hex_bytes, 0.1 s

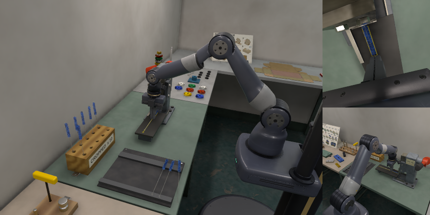R -5 603 1058, 0 100 0, 96 0 -29, 1. Base. Camera 660, 3 46 89, 100 -6 0

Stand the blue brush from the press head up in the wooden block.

7988007E6800800800FFF800800800
